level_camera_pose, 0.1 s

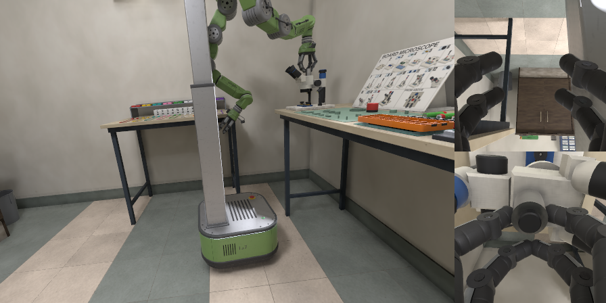R 497 -110 1379, 0 100 0, -99 0 -16, 23, tips 18 -20 145, 18 19 146, -18 6 146, -18 -4 146. L -51 212 1378, -67 74 -2, 3 0 -100, 50, tips 18 33 147, 18 -33 147, -18 -33 147, -18 33 147. Base. Camera 943, -2 26 97, 100 8 0
R624472595500600500401500484023t500500500i500500500m500500500r500500500 L487553594433574498503500400050t500500500i500500500m500500500r500500500 B500500500

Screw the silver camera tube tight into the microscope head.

R626472595499600500404499529008t500528486i500460476m500461470r500539469 L487553595433574498503500400050
